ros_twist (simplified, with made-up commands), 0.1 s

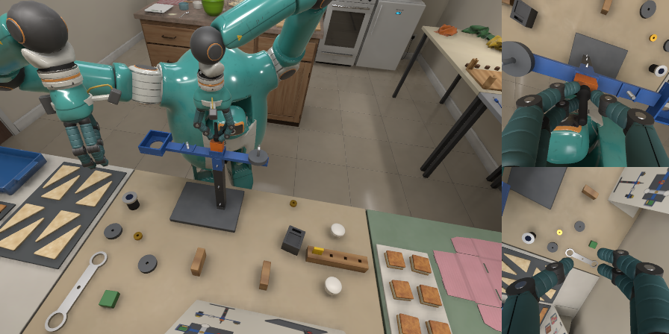R 335 -351 428, 21 0 -98, 98 0 21, 30, tips 0 -24 145, 12 23 146, -12 23 147. L 269 -84 364, 0 1 -100, -28 -96 0, 10, tips 0 14 146, 12 -15 146, -12 -10 147. Base. Camera 796 -199 805, -63 27 -73, 35 93 4

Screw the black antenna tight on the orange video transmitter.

right_twist: {linear: {x: 0.000, y: 0.000, z: 0.000}, angular: {x: 0.00, y: 0.00, z: 0.00}}
right_gripper: {position: 0.030}
right_thumb: {thumb_x: 0.000, thumb_y: 0.000, thumb_z: 0.000}
right_index: {index_x: 0.000, index_y: 0.000, index_z: 0.000}
right_middle: {middle_x: 0.000, middle_y: 0.000, middle_z: 0.000}
left_twist: {linear: {x: 0.000, y: 0.000, z: 0.000}, angular: {x: 0.00, y: 0.01, z: -0.33}}
left_gripper: {position: 0.000}
left_thumb: {thumb_x: 0.000, thumb_y: 0.016, thumb_z: 0.008}
left_index: {index_x: 0.000, index_y: 0.000, index_z: 0.000}
left_middle: {middle_x: 0.000, middle_y: -0.014, middle_z: 0.000}
cmd_vel: {linear: {x: 0.000, y: 0.000}, angular: {z: 0.00}}
